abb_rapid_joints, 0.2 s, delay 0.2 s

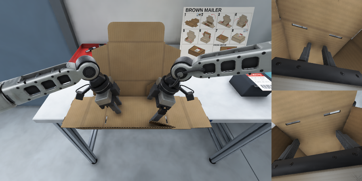R joints 99 34 -119 105 -77 46 -28, 419 -64 818, 0 36 -93, -100 0 0, 109. L joints 64 38 -74 105 79 -76 155, 424 74 818, 2 -34 -94, 100 5 0, 33. Torso joints 345. Base. Head 0 45. Camera 120 0 1221, 71 0 -71, 0 -100 0
T_ROB_R: MoveAbsJ [99.5,34.2,-118.9,104.9,-77.3,46.1,-28.0], vmax, fine, tool0;
T_ROB_R: g_MoveTo 109.4;
T_ROB_L: MoveAbsJ [64.3,38.3,-73.8,104.7,79.0,-76.5,154.7], vmax, fine, tool0;
T_ROB_L: g_MoveTo 33.4;
Set_torso [345.1];
Set_base [0.0,0.0,0.0];
Set_head [0.1,45.2];

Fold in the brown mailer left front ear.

T_ROB_R: MoveAbsJ [99.1,34.2,-119.1,104.6,-77.5,45.8,-28.3], vmax, fine, tool0;
T_ROB_R: g_MoveTo 110.0;
T_ROB_L: MoveAbsJ [62.8,53.2,-68.2,109.1,88.8,-76.7,140.8], vmax, fine, tool0;
T_ROB_L: g_MoveTo 110.0;
Set_base [-0.1,0.0,0.0];
